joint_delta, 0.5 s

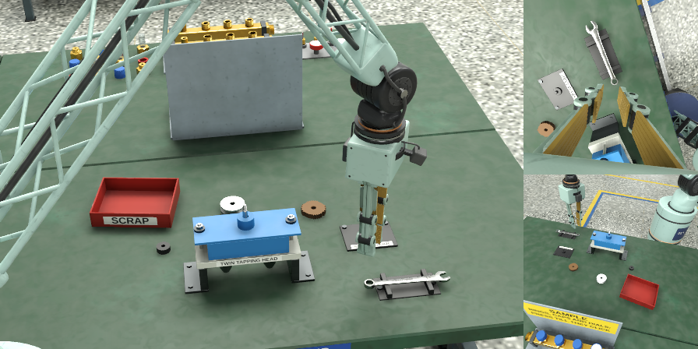R joints 100 42 102 1 37 57, -105 -765 126, 1 2 -100, -37 93 1, 32. Torso joints 156. Base. Camera -879 233 1137, 60 -56 -57, -69 -72 -3

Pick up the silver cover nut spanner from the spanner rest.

R526558446489485247500 B500500500
